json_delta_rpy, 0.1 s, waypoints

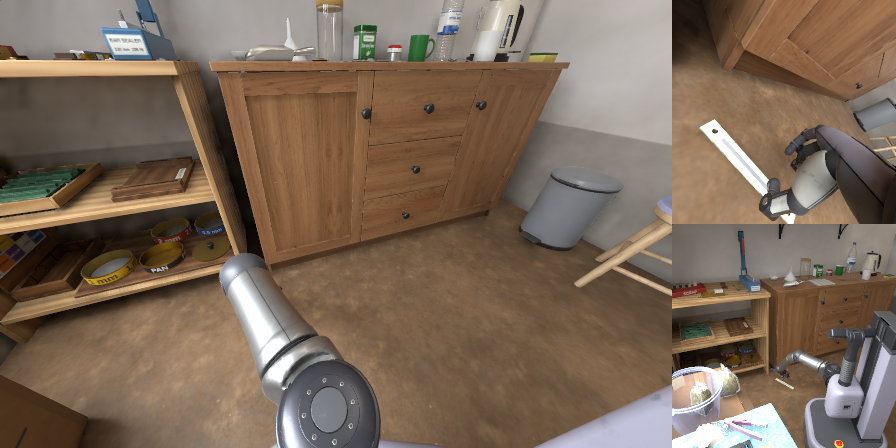R 336 -592 58, 0 0 -100, -62 -79 0, 22, tips 13 15 91, 13 63 91, 5 37 62, -8 34 55. Base. Head -86 35. Camera 57 -89 795, 6 -81 -58, -100 -7 0

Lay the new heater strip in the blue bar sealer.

{"arm": {"position": {"x": -1.2, "y": 0.3, "z": -29.1}, "rotation": {"roll": 0.0, "pitch": -0.2, "yaw": -0.1}, "grip": 0.26, "thumb": {"thumb_x": 0.0, "thumb_y": 1.2, "thumb_z": -0.5}, "index": {"index_x": 0.1, "index_y": -3.5, "index_z": -1.1}, "middle": {"middle_x": 0.0, "middle_y": -0.9, "middle_z": -0.5}, "ring": {"ring_x": 0.0, "ring_y": 0.0, "ring_z": -1.1}}, "base": {"forward": -0.1, "left": -0.6, "turn_left": 0.0}, "head": {"pan": 0.2, "tilt": 0.0}}
